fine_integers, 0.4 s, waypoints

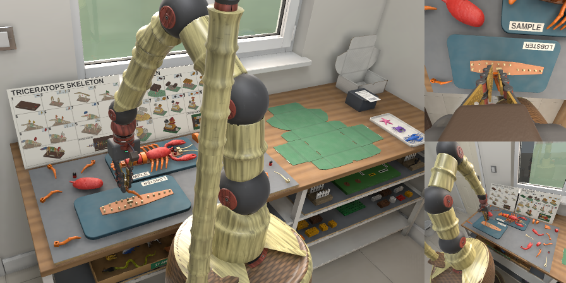R 483 44 112, 0 1 -100, -16 -99 -1, 12. Base. Camera -407 604 1000, 56 -61 -56, -69 -72 9
48252,4404,11171,-31221,2508,-32,1198,0,0,0

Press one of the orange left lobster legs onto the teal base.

45165,-167,10869,-31172,3930,17,0,17,8,0
